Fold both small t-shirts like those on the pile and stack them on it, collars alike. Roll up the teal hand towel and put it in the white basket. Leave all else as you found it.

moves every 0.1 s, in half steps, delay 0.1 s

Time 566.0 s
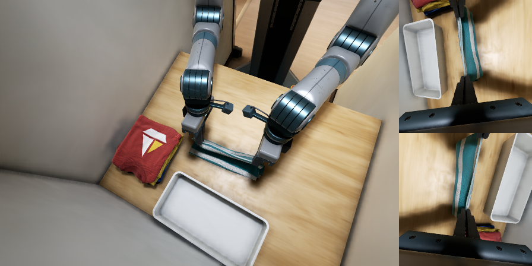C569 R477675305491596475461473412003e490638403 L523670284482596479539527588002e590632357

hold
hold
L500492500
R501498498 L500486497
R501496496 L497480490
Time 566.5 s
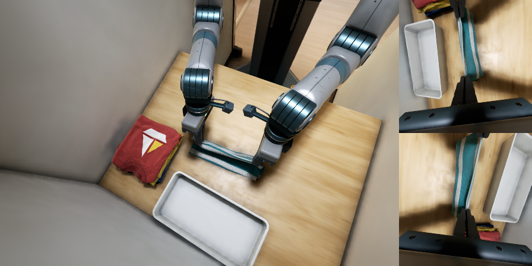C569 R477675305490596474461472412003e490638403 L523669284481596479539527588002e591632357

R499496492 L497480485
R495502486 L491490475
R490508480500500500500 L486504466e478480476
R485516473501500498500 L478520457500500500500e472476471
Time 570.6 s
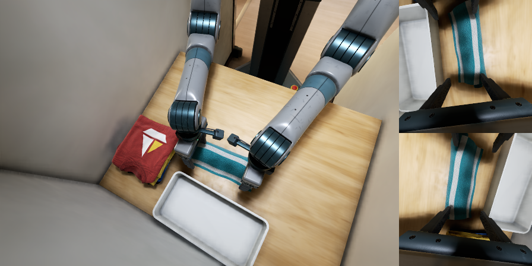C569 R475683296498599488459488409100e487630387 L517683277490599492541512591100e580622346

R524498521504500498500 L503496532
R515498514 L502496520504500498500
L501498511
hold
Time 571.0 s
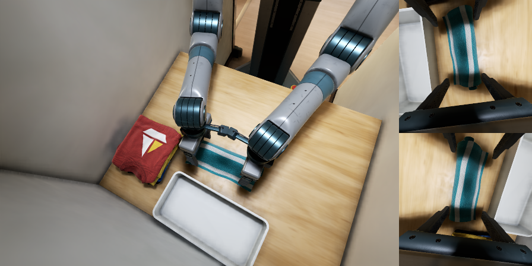C569 R478683299499600490459490409100e489632389 L517683281491599494541509591100e581624348

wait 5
R503496500
hold
hold
R505508507500500500497 L504506508500500500497
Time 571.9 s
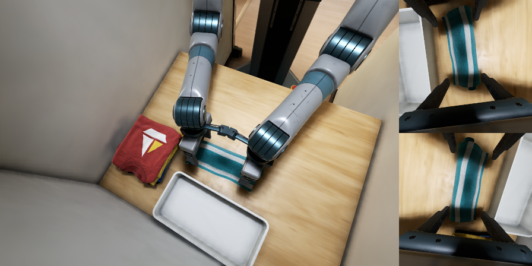C569 R478683299499600490459491409100e489632389 L517683282491599495541508591100e580624348

R507518511 L506516512e497506513
R508532516 L508530519500500500497e501510518
R508540516500500500497 L510538520
R507544513 L506542518500500500497
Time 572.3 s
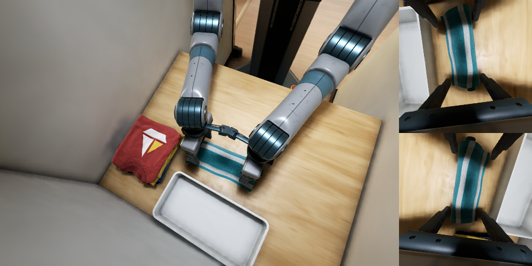C569 R479685300499600490459491409097e489632390 L517685283491599495541508591093e580625350

R505544509500500500497 L506542512
R503542505 L503542505499500502497
R502542504 L505542504
R502540504 L503538502
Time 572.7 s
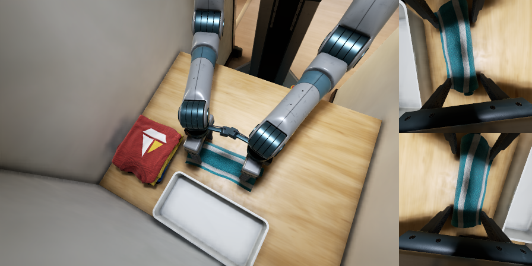C569 R479692301499600491459491409091e490633392 L518692285491600495541508591087e581626352

R502536504 L502536504500500500500
R502528501 L500528503
R502520501 L502520501
L502510501
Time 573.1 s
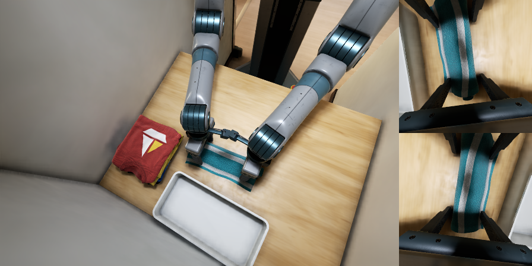C569 R479698302499600491459491409091e490634393 L518698285491599495541508591087e581626352

L502504501
hold
R500498503500500500497 L502498501500500500497
R500498503 L502498501
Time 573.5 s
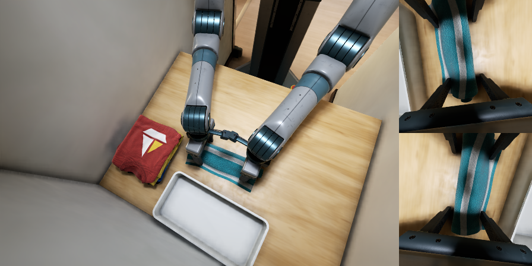C569 R479699301499600491459491409091e490634393 L518699285491599495541508591087e581626352

L502498501500500500497
hold
L502498501500500500497
R502498501
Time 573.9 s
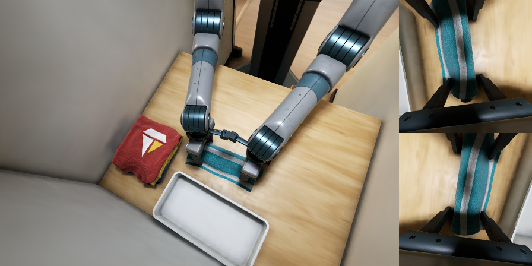C569 R479699302500600490459491409091e490634393 L518699285491599495541508591081e581626352

R502498501500500500497
hold
R502498501500500500497
hold
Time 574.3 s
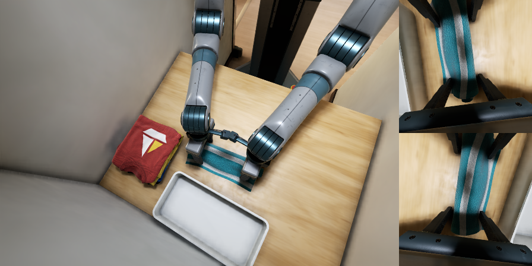C569 R479699302500600491459491409085e490634393 L518700285491599495541508591078e581626352

R502498501500500500497 L500498503500500500497
hold
R502498501500500500497 L500498503500500500497
hold
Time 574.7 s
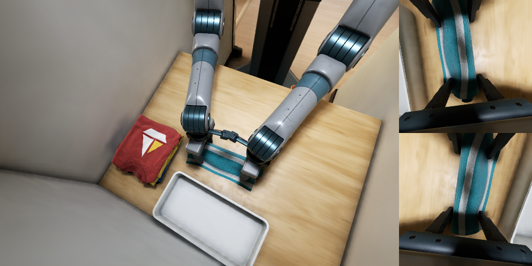C569 R479699302500600491459491409079e490634393 L518700285491599495541508591076e581626352

R502498501500500500497 L502498501500500500497
hold
R502498501500500500497 L502498501500500500497
hold
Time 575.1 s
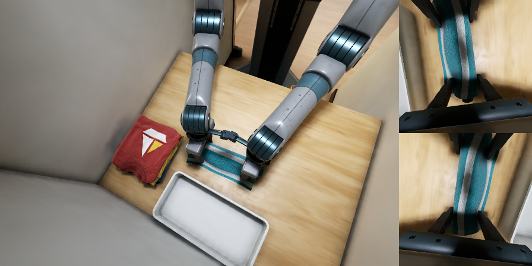C569 R479699301500600491459491409073e490634393 L518700285491600495541508591070e581626352

hold
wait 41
R500498503500500500497 L502498501499500502497
hold
R500498503500500500497 L503498502500500500497
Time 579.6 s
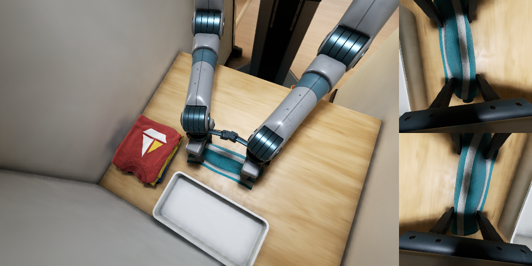C569 R479699301500600491459491409067e490634393 L518700285491599495541508591064e581626352

hold
R502498501500500503497 L503498502500500500497
hold
R502498501500500500497
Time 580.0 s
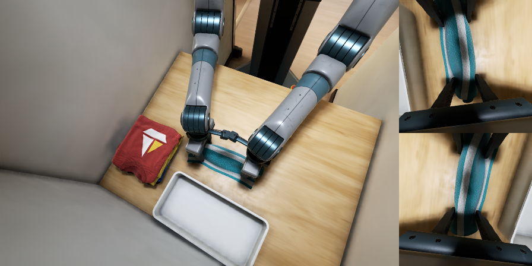C569 R479700302499600491459491409061e490634393 L518699285491599495541508591058e581626352

R502498501500500500500 L502500501
R502498501500500500497 L502500501500500500497
hold
R502500501500500500497 L502498501500500500497
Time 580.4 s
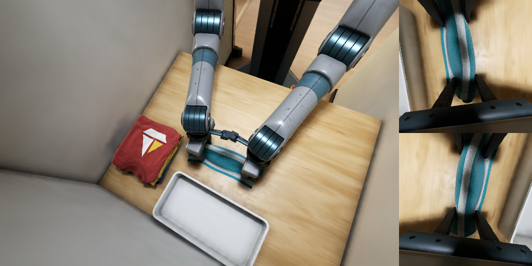C569 R479700302499600491459491409055e490634393 L518700285491599495541509591055e582626352

hold
R502498501500500500497 L502498501500500500497
R500498503
L502498501500500500497
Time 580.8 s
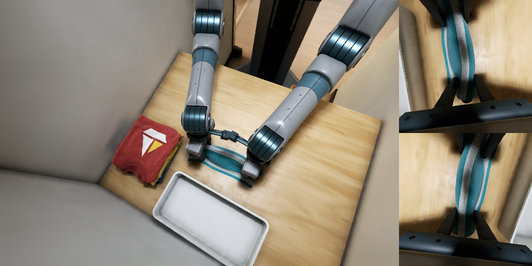C569 R479700301499600491459491409050e490634393 L518700285491599495541509591049e581626352

hold
R502498501500500500497 L500498503500500500497
hold
R502498501500500500497 L500500503500500500497
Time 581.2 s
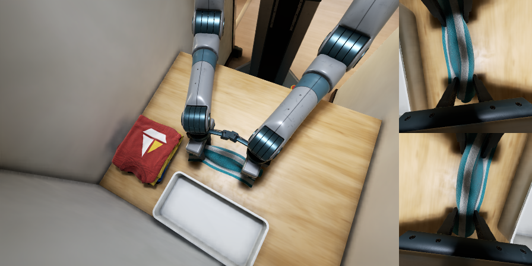C569 R479700302499600491459491409047e490634393 L518700285491599495541509591044e581626352

hold
R500500503500500500497 L502500501500500500497
hold
R500500503500500500497
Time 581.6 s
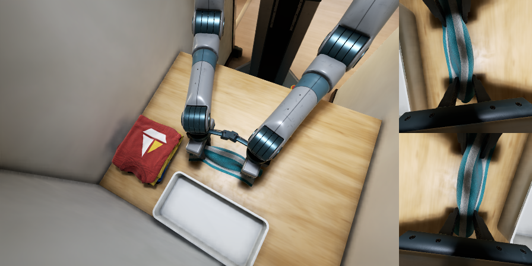C569 R479700301499600491459491409042e490634393 L518700285491599495541509591039e581626352

L503498502
R502498501500500500497 L503498502500500500497
hold
R502498501500500500497 L502500501500500500497
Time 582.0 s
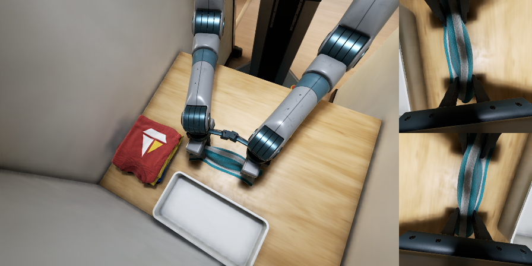C569 R479700301499600490459491409037e490634393 L518700285491599495541509591036e581626352

hold
R500500503500500500497 L502500501500500500497
hold
R500500503502500501497 L503498502500500500497
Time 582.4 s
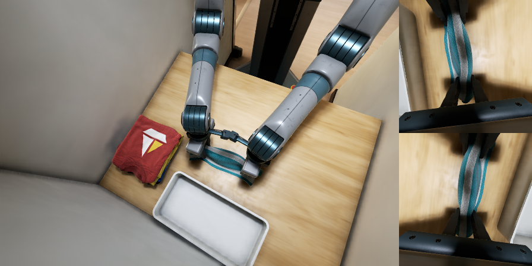C569 R480699301499600490459491409032e490634393 L518700285491599495541509591031e581626352

hold
R500500503502500501497 L503500502500498497497
L502500501
L502500501500500500497
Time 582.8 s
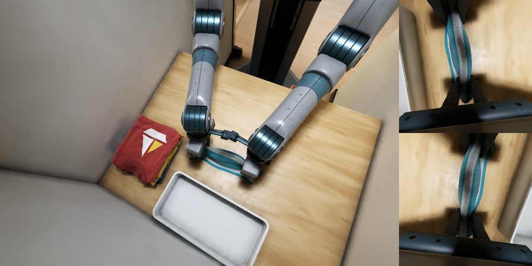C569 R480700302499600491460491409029e490634393 L518700285491599494541509591028e582626352

L502500501500500500500
L502500501500500500497
hold
hold
hold
